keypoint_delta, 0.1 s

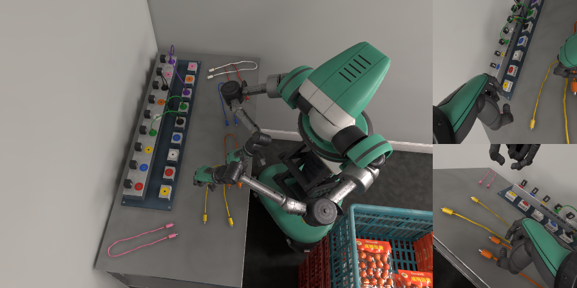R 52 1352 663, -1 98 -20, -99 -3 -11, 11, tips 17 28 107, 17 66 108, 7 43 74, -10 40 66, -21 39 59. L -70 1235 558, -18 96 -20, 75 0 -66, 11, tips 18 -28 106, 18 -65 108, 6 -44 74, -10 -40 66, -22 -39 60. Base. Camera 1412, -2 86 52, 100 2 0

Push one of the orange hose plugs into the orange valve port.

R514530498503494482512496485t500500500i500500500m500500500r500500500l500500500 L500500500503500497496500503t500501500i500500500m500499500r500500500l501500501 B500500500
